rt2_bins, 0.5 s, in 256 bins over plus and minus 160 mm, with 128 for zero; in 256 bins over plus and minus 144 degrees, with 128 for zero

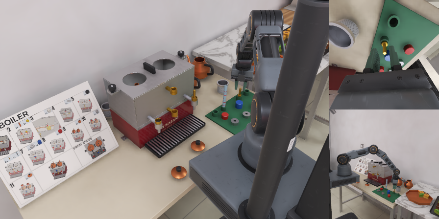R 485 -348 816, -1 0 -100, -78 -62 1, 26. Base. Camera -268 540 1604, 66 -40 -63, -55 -83 -5

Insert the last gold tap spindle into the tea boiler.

0 128 128 113 128 128 128 185 128 128 128
